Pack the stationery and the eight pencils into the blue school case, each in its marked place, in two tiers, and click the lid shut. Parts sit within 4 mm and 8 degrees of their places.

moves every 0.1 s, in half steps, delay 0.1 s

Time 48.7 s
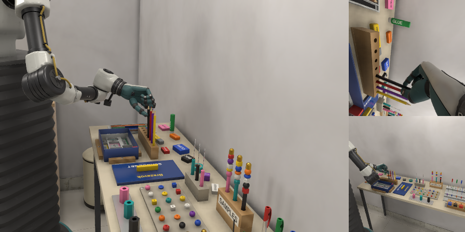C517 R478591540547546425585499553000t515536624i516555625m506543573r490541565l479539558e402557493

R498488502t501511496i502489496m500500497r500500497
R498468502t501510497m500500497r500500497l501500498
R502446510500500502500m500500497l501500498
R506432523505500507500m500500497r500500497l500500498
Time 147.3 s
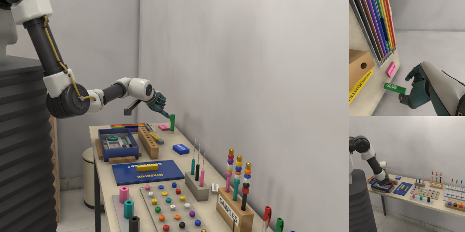C517 R493604583571564527464500593022t515521624i515573625m506543574r490540566l479539560e421568485

hold
hold
R507506503
R517514507
R524520510
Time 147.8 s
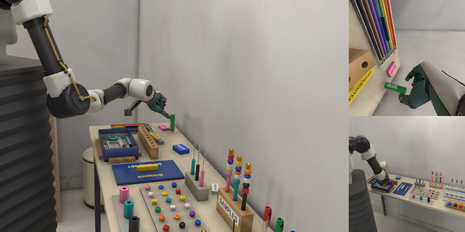C517 R494605584571564527464500593022t515521624i515573625m506543574r490540566l479539560e422567485

R524520510502500500500
R522520508
R519514507
R509508505
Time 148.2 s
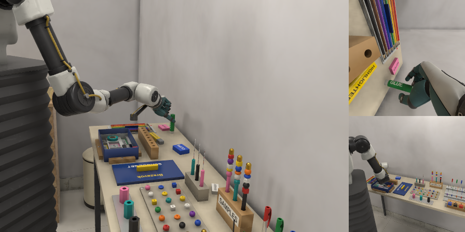C517 R499609586571564528464499593022t515521624i515573625m506543574r490540566l479539560e424567489

hold
R496498501
R498496500
hold
Rt500511500i500488500
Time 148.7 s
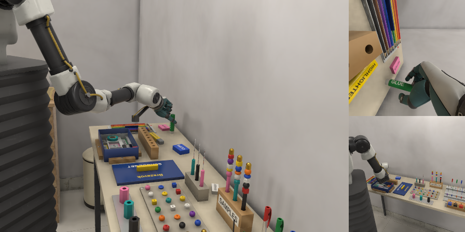C517 R500610586571564528464499593022t515521624i515573625m506543574r490540566l479539560e425566491

hold
Rt500511500i501487500
Rt500503500i501494500
Ri501496498
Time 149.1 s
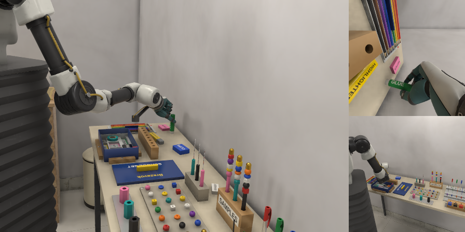C517 R500610586571564528464499593007t515530625i515562626m506543574r490540566l479539560e425566491

Rt501507498i501491497m500500498r500500498l500500498
Rt502513495i502488495m500500497r500500497
Rt502514495i502488496m500500497l501500497
R498486500t501515496i502486496m500500497r500500497
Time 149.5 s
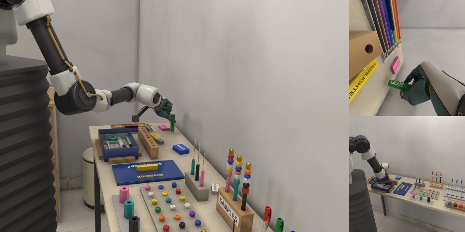C517 R500610586571564528464499593006t515530624i516560625m506543572r490540564l479539558e425566491

R496466499m500500497r500500497l501501497
R486450488504510509500t501514496m500500497
R468446469513528526500t502514496m500500497r500500497l500500498
R455452451521542541500m500500497l500500498
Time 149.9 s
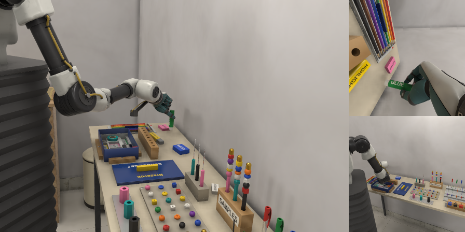C517 R497603583568569524472494596006t515531624i515560626m507544568r490540560l479540555e425566486

R444462439528548546500m500500497r500501497l500500498
R440470437535548547500
R438476436538548544500m500500497r500501498l500501498
R441478439539546538500
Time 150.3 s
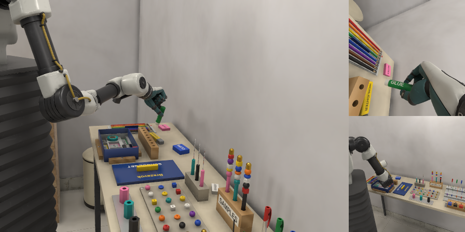C517 R485597570551583522510469594006t515531624i515560626m507544565r490541558l479540552e419566469

R444482445538542532500
R447488453537536528500m500501499r500501499l500501499
R452496458534530522500
R457504461530526519500
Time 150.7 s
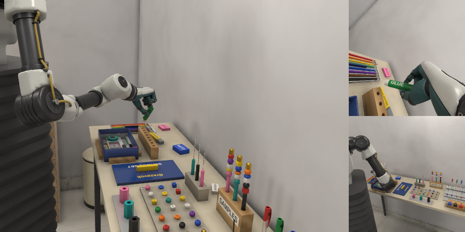C517 R474594560541585532541452577007t515531624i515560626m507545563r490542556l478542551e409563455

R459508465527522517500r499502499
R464512468525520516500
R467514471523516514500
R467518471522514512500
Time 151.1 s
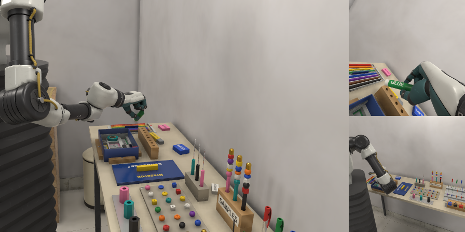C517 R468597554537584540555445563007t515531624i515560626m507545563r490543556l478542551e406560448

R465520472524514512500
R464522470527514514500
R462526468527514514500
R465526472524510512500
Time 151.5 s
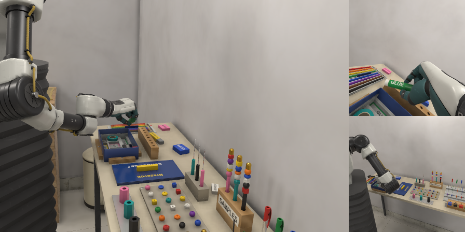C517 R460601547535579550566441547007t515531624i515560626m507545563r490543556l478542551e405555440

R470522477522508508500
R479514485515506505500
hold
R496500501502500502500
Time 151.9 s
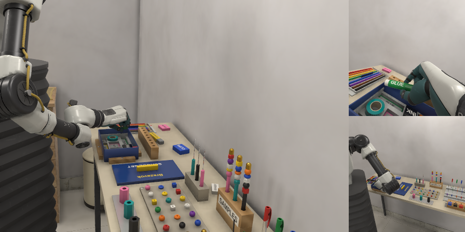C517 R455605543534574559571439535007t515531624i515560626m507545563r490543556l478542551e402553437

hold
hold
R501516506500502500500
R503536508502502500500
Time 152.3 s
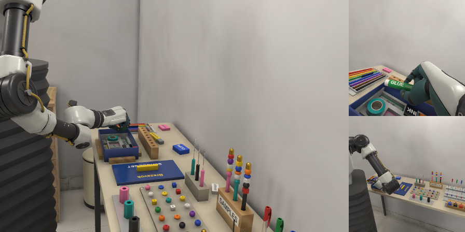C517 R455607543534573559571439535007t515531624i515560626m507545563r490543556l478542551e402554437

R501546508
R501544506
R499532506
R497518507
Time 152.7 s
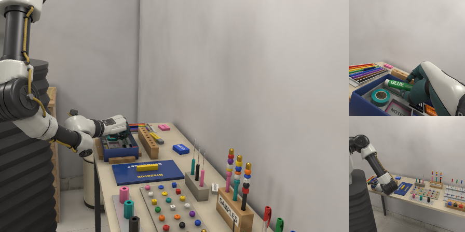C517 R456615544534573560571439534007t515531624i515560626m507545563r490543556l478542551e402556441

R497506505
R499500504
hold
hold
hold
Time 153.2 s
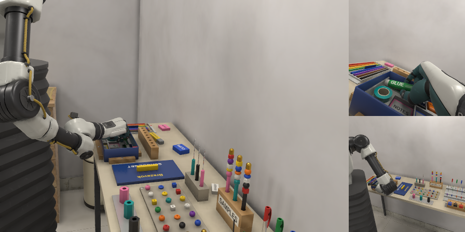C517 R455617544534573559571439534007t515531624i515560626m507545563r490543556l478542551e402558443

hold
hold
R499498504
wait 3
Rt501507498i501493498
Rt499500500i500499500
Rt500498500i500502500
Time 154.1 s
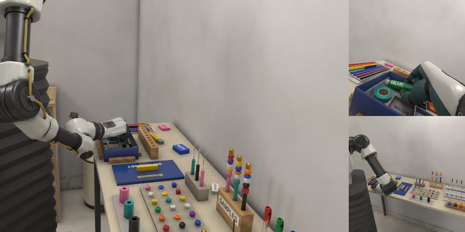C517 R455617545534573559571439534007t515531624i515560626m507545563r490543556l478542551e402558443

Rt500496500i499504500
Rt501496500i500505500
hold
Rt500496500i500502500
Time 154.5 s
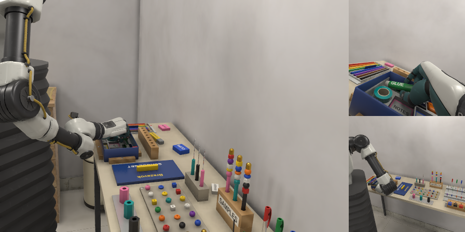C517 R455617545534573560571439534012t515528624i515565626m507545563r490543556l478542551e402558443

hold
Rt499496500
hold
R502490500500502500500t499496501i499502500
